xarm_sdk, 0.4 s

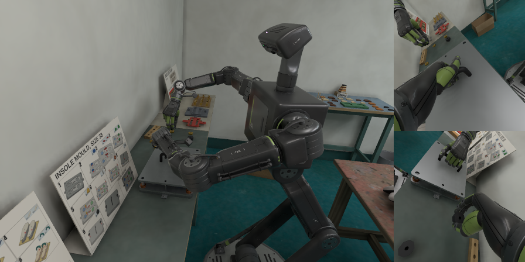R 407 -440 122, -1 -2 -100, 46 89 -2, 23, tips 14 26 124, 24 62 125, 5 66 125, -10 43 55, -22 42 51. L 397 -145 62, -9 2 -100, 24 97 0, 0, tips 54 -100 78, 22 -49 78, 5 -48 71, -12 -47 72, -29 -52 81. Base. Camera 417 799 699, -10 -89 -44, -99 9 5
right.set_servo_cartesian([406.5, -439.9, 122.0, -179.0, 0.0, 152.9])
right.set_gripper_position(205)
right.move_thumb(14.0, 26.1, 123.9)
right.move_index(23.7, 62.1, 125.2)
right.move_middle(5.4, 66.4, 124.7)
right.move_ring(-10.4, 43.1, 55.5)
right.move_little(-22.0, 42.0, 51.3)
left.set_servo_cartesian([396.9, -145.0, 62.2, -180.0, -5.3, 166.3])
left.set_gripper_position(0)
left.move_thumb(53.6, -100.2, 77.7)
left.move_index(22.1, -48.7, 77.8)
left.move_middle(5.0, -48.4, 71.3)
left.move_ring(-11.9, -47.0, 72.3)
left.move_little(-29.2, -51.6, 81.5)
base.move(0.0, 0.0, 0.0)

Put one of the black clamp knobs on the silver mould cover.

right.set_servo_cartesian([406.2, -439.6, 122.4, -179.0, 0.1, 152.9])
right.set_gripper_position(74)
right.move_thumb(19.6, 62.2, 108.8)
right.move_index(20.5, 44.0, 118.2)
right.move_middle(5.2, 48.6, 116.8)
right.move_ring(-10.6, 43.5, 55.2)
right.move_little(-21.5, 41.7, 51.5)
left.set_servo_cartesian([397.0, -145.2, 55.1, -179.6, -4.8, 166.3])
left.move_thumb(53.6, -100.1, 77.7)
left.move_index(22.1, -48.6, 76.5)
left.move_middle(5.0, -48.8, 71.1)
left.move_ring(-12.0, -46.9, 71.5)
left.move_little(-29.4, -52.0, 80.9)
base.move(-0.2, 0.0, 0.0)
